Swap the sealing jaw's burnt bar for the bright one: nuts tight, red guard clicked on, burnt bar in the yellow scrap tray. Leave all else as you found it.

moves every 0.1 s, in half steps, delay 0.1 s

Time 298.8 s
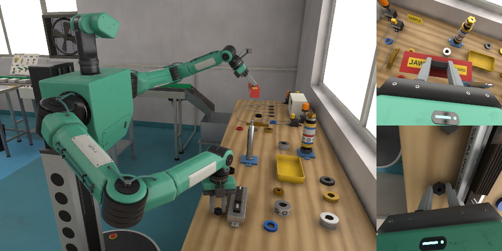C520 R526656455500600500600500506039e463594387 L592575614568573492488500401035e479567661

hold
R498486499
R498466499
R500446502499510496540
R507432504500526492540
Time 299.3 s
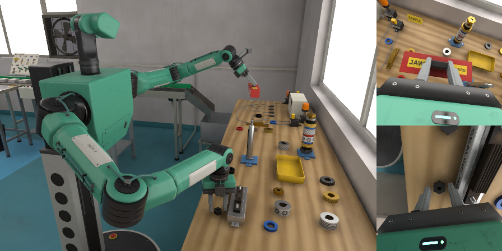C520 R527652455500600500600500505039e463592386 L592575614568573492488500401035e479567661

R516444506500546485535
R523470511500568477500
R526490514503578472500
R528494514507580471500
R530492513511580470500
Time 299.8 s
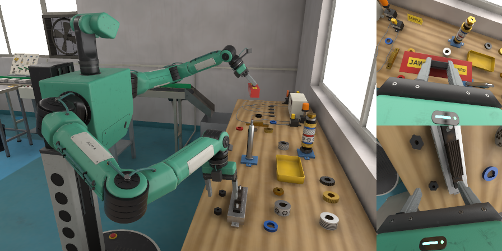C520 R533642458518598496585482451082e464592388 L592575614568573492488500401035e479567661

R528494514515580469500
R526492514519578468500
R528492512522576466500
R528492514526574465500
R526492514531572466500
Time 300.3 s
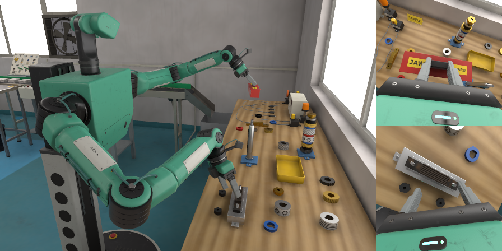C520 R541640462542590489521479404082e465601392 L592575614568573492488500401035e479567661

R523492511530562470500
R517494508523546476500
R509496504515528484500
hold
R498498499501502498500
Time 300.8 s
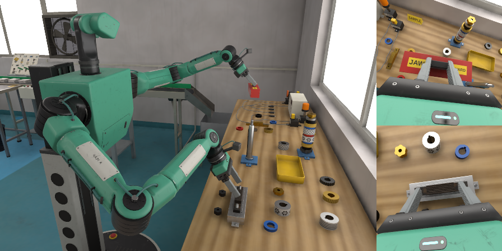C520 R547639464555582486475500403082e464609396 L592575614568573492488500401035e479567661

hold
hold
R498514499
R497530497
R497534497
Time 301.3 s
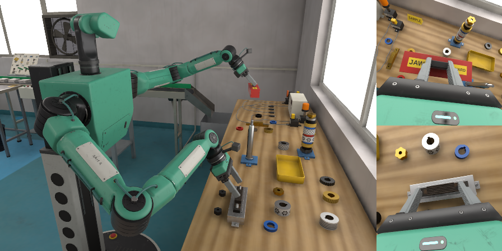C520 R546642464556582486475500403082e463611396 L592575614568573492488500401035e479567661

R498528499498502500500
R498516499
hold
hold
R498498499502500500460
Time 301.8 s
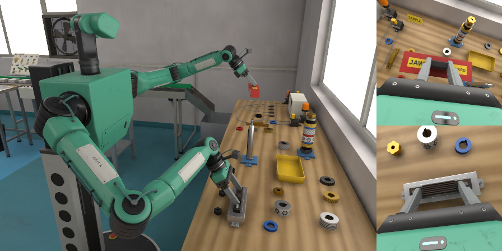C520 R547647464555582485474499403082e462612397 L592575614568573492488500401035e479567661

R498498499502500500460
R498498500500500500460
R498498499500500500490
R498498499500500500490
R498498499500500500490
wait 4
R498484499
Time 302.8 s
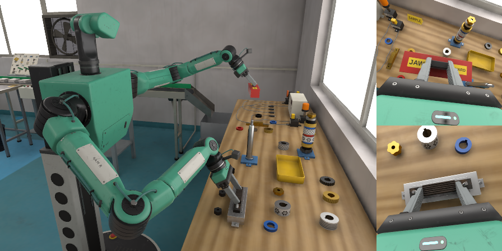C520 R547647464555582485474500403072e462612397 L592575614568573492488500401035e479567661

R498470499
R498456500
R496450501
R496442501
R498438499500500498500
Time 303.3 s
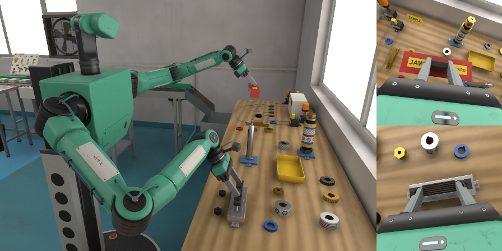C520 R546636464555582485474500403072e465608397 L592575614568573492488500401035e479567661

R498446499
R498458499
R498474499
hold
hold
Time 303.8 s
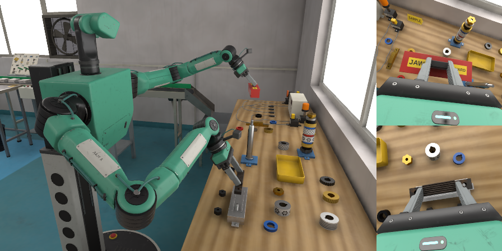C520 R547628464555582485474500403072e467604397 L592575614568573492488500401035e479567661

hold
B502503500
B507510499
B515520498
B523531498
B529540497
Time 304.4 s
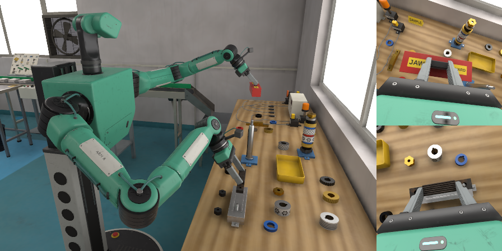C520 R552628468555582485474500404072e474605403 L597574617568573492488501401035e488567667

B532545497
B534548497
B535548496
B534546496
B531542497
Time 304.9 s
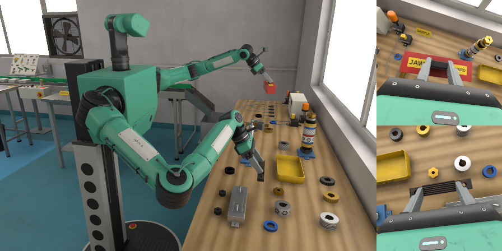C520 R576628487555582484472500404072e497604422 L624575636568573491486500401035e514567687

B526536498
B519527498
B512516499
hold
hold
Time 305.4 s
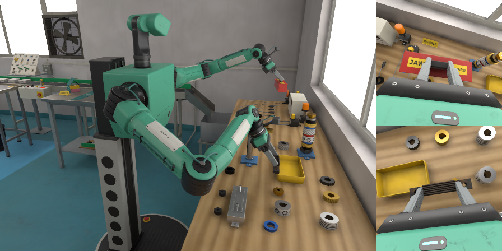C520 R590628498555582483472500404072e508604431 L639575646568573490486500401035e527567696

L495494495
hold
hold
hold
hold
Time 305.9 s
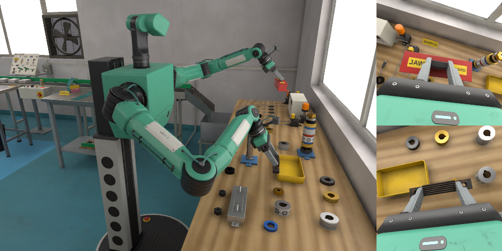C520 R590628498555582484472500404072e508605432 L639575646568573490486500401035e527567696

hold
hold
hold
R508496515500496500500
R520498530500490500500
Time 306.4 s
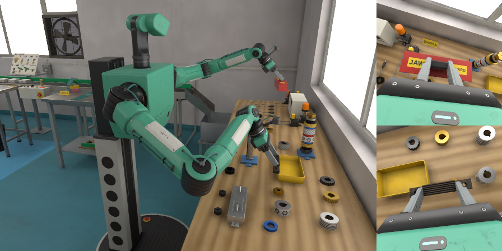C520 R590628498555582484472500404072e509604432 L639575646568573490486500401035e527567696

R533500547500482500500
R542502562500476500500
R548502568500474498500
R551500572501474498500
R551500572501474498500
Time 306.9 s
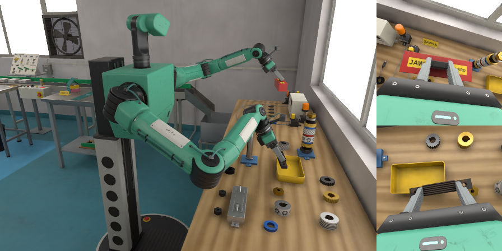C520 R602630513556582495491500400072e518603444 L639575646568573490486500401035e527567696

R546500567500476498500
R534498551500482498500
R523496535501486498500
R510494516
R500494502
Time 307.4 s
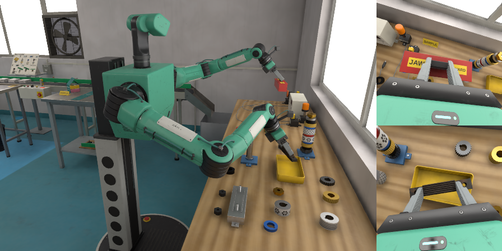C520 R612631528557582505509500400072e523602453 L639575646568573490486500401035e527567696

R498494499500500498500
hold
R498496499
R501514498
R507536496
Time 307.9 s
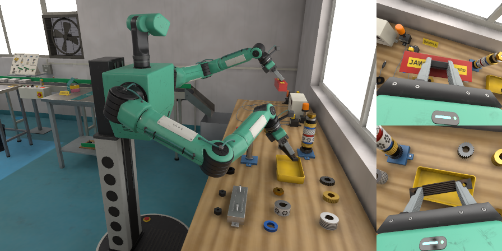C520 R613632528557582505509500400072e523603454 L639575646568573490486500401035e527567696

R509560494
R507574494
R501564498
R498544499
R496528499
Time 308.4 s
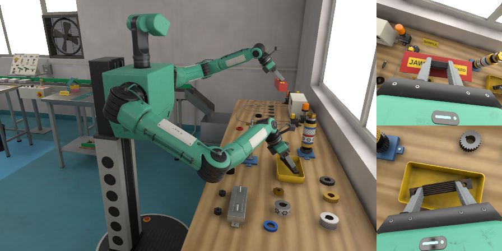C520 R616649527557582505509500400072e520610456 L639575646568573490486500401035e527567696

R496520499
R496508499
hold
hold
hold
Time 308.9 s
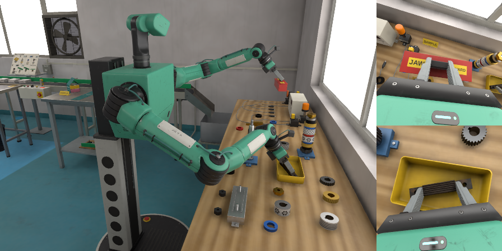C520 R615653527557582505509500400072e520611456 L639575646568573490486500401035e527567696

R498500499500502500516
hold
hold
hold
R498488499
R498470499500498500500
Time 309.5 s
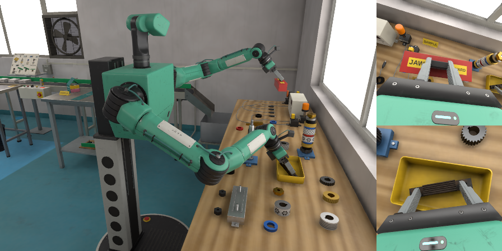C520 R615653527557582505508500400088e520611456 L639575646568573490486500401035e527567696

R496446499
R491424498
R490408500
R492400500
R493402498
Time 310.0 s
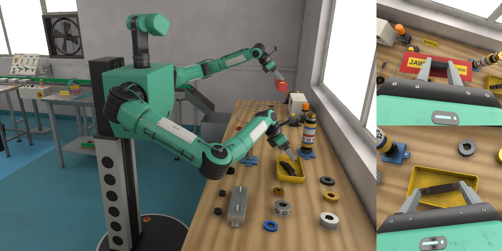C520 R614632527557582505509500400088e523602454 L638575646568573490486500401035e527567696

R496402499
R498400499
R498400499
R498400499
R498400499
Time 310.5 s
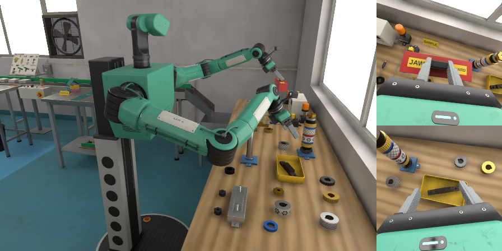C520 R614605527557582505509500400088e528589454 L639575646568573490486500401035e527567696

R496402499
R496404499
R498418499
R498438499
R498462499
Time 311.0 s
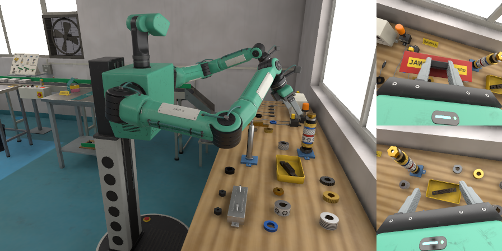C520 R614582527557582505509500400088e531575456 L638575646568573490486500401035e527567696

R498482499
hold
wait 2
B500502500
B499508500
B498516500
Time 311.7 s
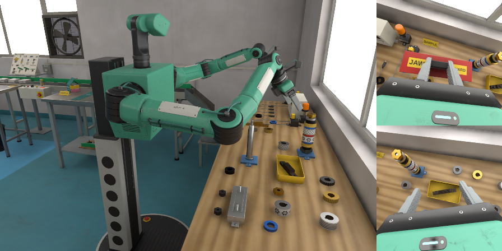C520 R614580528557582505509500400088e532574458 L639574646568573490486500401035e527567697

B497524500
B496531500
B495539500
B494545500
B493550500
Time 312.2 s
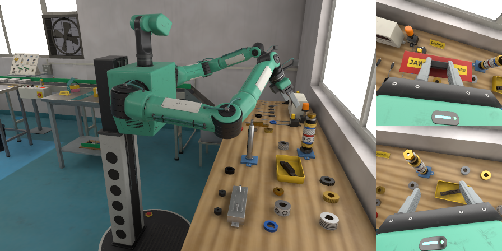C520 R616580544557582505509500400088e534574477 L641575663568573491486500401035e529567716

B492555500
B492560500
B492563500
B492564501
B491564501
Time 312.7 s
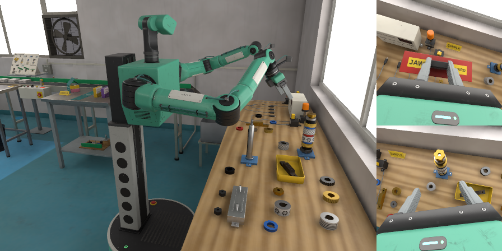C520 R620580577557582505509500400088e539574510 L645575696568573490486500401035e534567749

B491565500
B492564500
B492561500
B492557500
B493553500
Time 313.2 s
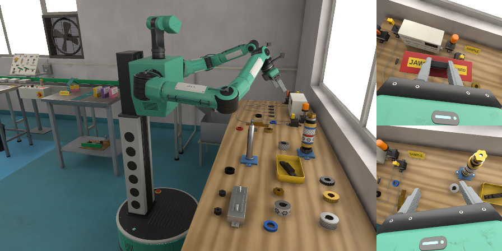C520 R625580613557582505509500400088e543574544 L650575731568573490486500401035e538567784

B494548500
B494542500
B495536500
B497528500
B498520500
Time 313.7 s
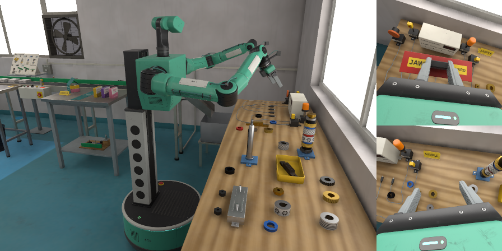C520 R628580636557582505509500400088e546574566 L653575755568573490486500401035e541567806

B498512501
hold
hold
hold
hold
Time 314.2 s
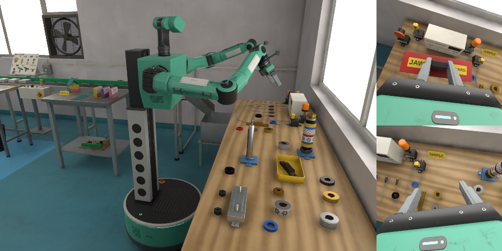C520 R629580640557582505509500400088e546574569 L653574759568573491486500401035e541567809

hold
hold
hold
hold
hold
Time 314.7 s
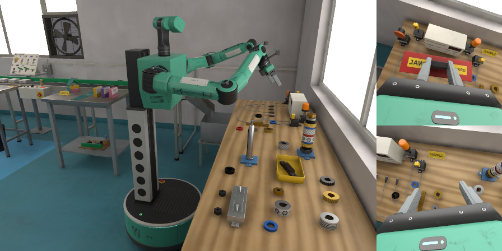C520 R629580641557582505510500400088e547574570 L653575759568573491486500401035e541567809

hold
R492516508500490502503
R486538520499478504500
R481560530499464504500
R477576541500452506500
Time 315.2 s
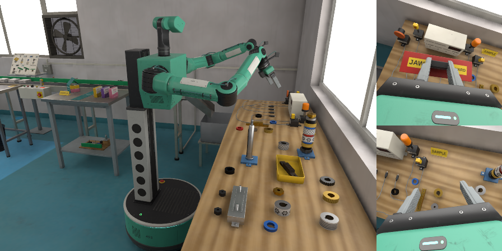C520 R627586644554583511521500402091e545579569 L653575759568573491486500401035e541567809

R474586546501448506500
R472588546503448503500
R472588546502446500500
R472586546503446497500
R472586544507446496500
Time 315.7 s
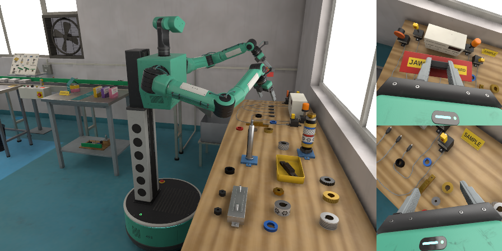C520 R621610657540584536566501425091e542594568 L653575759568573491486500401035e541567809

R472586544509448496500
R471584542509450494500
R473578542510452491500
R478562534510460491500
R483542523506472492500
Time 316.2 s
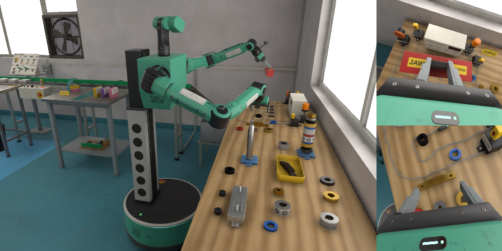C520 R614634669521578558593502464091e537609572 L653575759568573491486500401035e541567809

R490520511503486495500
hold
hold
hold
hold
hold
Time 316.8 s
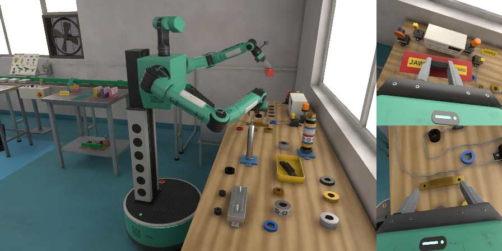C520 R612638671518577562596500473091e537610572 L653575759568573491486500401035e541567809

R501510506500500500493
R504524517
R509538527500498500500
R509544529
R507540521
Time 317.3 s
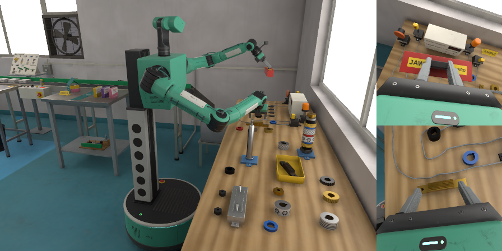C520 R615646677517577562596500474084e538613579 L653575759568573491486500401035e541567809

R501532512
R499528504e494518518
R498524500
R498514500
hold
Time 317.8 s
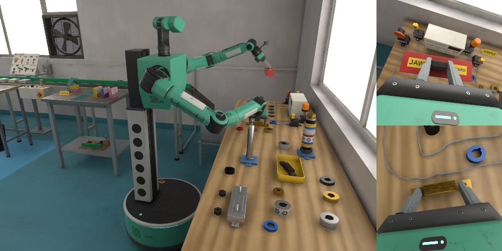C520 R615654679517577562596500474084e537616582 L653575759568573491486500401035e541567809

hold
hold
R497498497500498500460
R498498499500498500460
R498496499500500500460
R498496499500500500490
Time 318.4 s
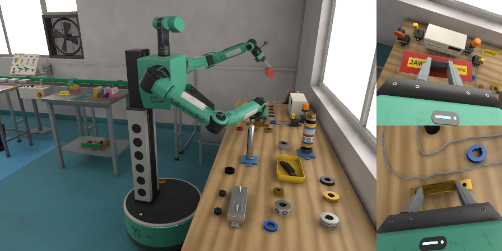C520 R615654679516577562597500474071e537616582 L653575759568573491486500401035e541567809

R498486499500500500490
R497468497502500500490
R496440493
R493414489
R494400491
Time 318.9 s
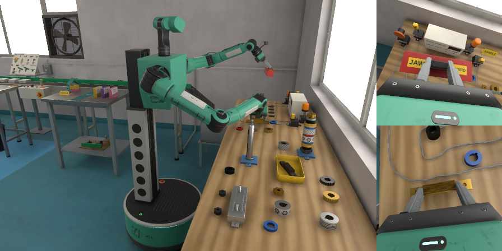C520 R615643677516577562597500474072e538612579 L653575759568573491486500401035e541567809

R497398495
R497398497
R498396499
R498396499
R496398499
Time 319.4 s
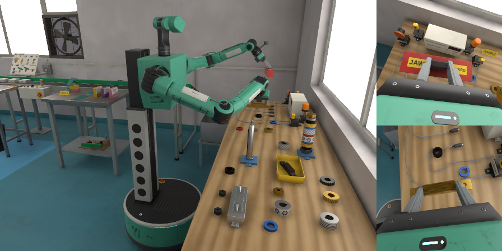C520 R615616677516577562597500474072e544599577 L653575759568573491486500401035e541567809

R498398499
R498398499e518452514
R495398497
R496400499
R498414499
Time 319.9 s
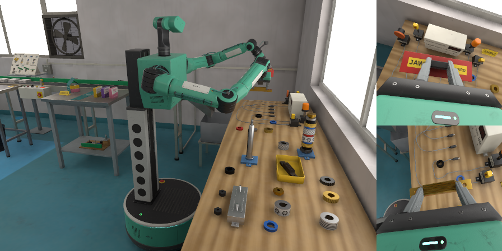C520 R615589677516577562597500474072e548584579 L653575759568573491486500401035e541567809

R496436499
R497458497
R497478497
hold
hold
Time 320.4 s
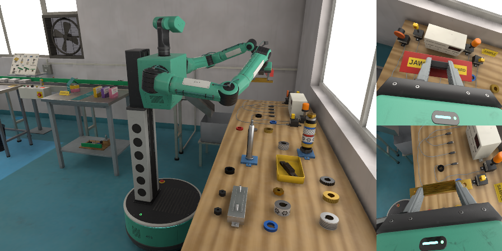C520 R615580677516577562597500474072e549578580 L653575759568573491486500401035e541567809

B500498500
B499494500
B498487500
B497479500
B497472500
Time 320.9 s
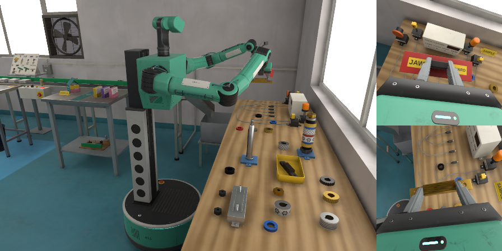C520 R613580672516577562597500474072e547578575 L651575755568573490486500401035e539567804

B496467501
B495461501
B494455500
B493449500
B493445501
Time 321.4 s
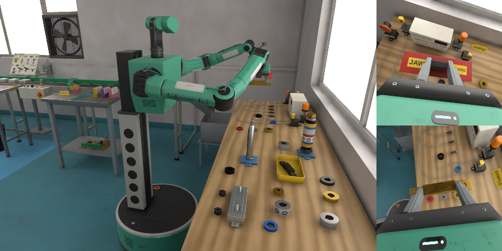C520 R604580651516577562597500474072e538578553 L642575733568573490486500401035e530567783

R495494495 B493441501
B492437500
B491434500
B491432501
B491431501
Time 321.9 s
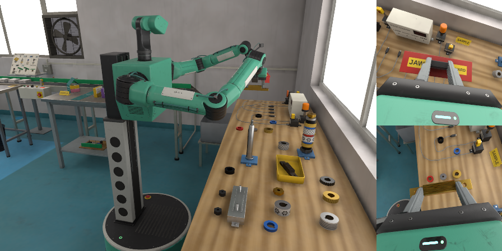C520 R591580618516577562597500475072e525578521 L628575700568573491486500401035e516567750

B491430500
B491430500
B491430501
B491432501
B492434500
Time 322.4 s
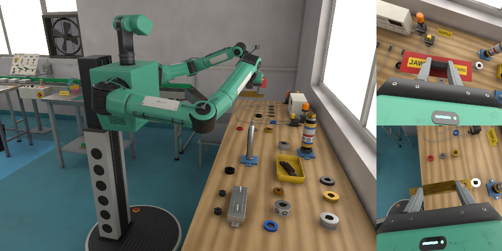C520 R576580582516577562597500475072e511578485 L614575665568573491487500401035e501567714

B492437500
B492440501
B493444501
B494448500
B494453500
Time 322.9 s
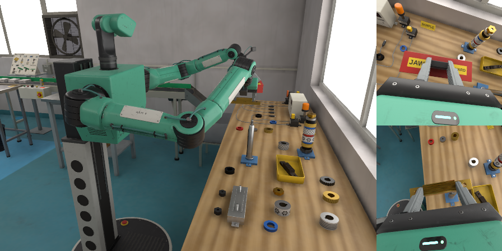C520 R564580552516577562597500475072e499578455 L601575634568573491487500401035e489567683

B494459500
B495465500
B496472500
B497478501
B498485501
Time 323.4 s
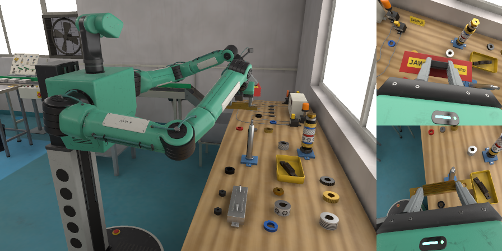C520 R557580535516577562597500475072e492578438 L594575618568573491487500401035e482567667

B499492500
hold
hold
hold
hold
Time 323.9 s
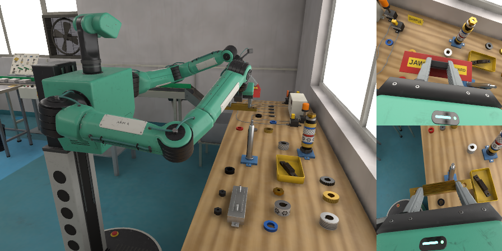C520 R556580534516577562597500475072e491578436 L594575616568573491487500401035e481567665

hold
R493508479499510502500
R491524463493524506500
R489542441491536506500
R487552425490546509500 L496496499
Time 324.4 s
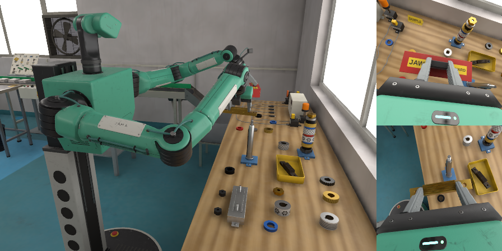C520 R555586526523580555591502459072e489581429 L594575616568573491487500401035e481567665

R487558415490552509500
R487560415491554506500
R485560415493556504500
R485560415495556503500
R485560415496556501500
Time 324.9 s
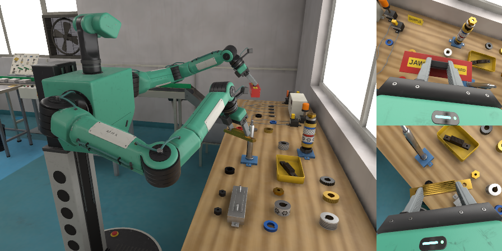C520 R552604503542586531558501419072e480587412 L593575616568573491487500401035e481567665

R485560415495556497500e466540461
R485558415499556494500e465542466
R485558415500556492500
R484558413501556489500
R482558414501554487500
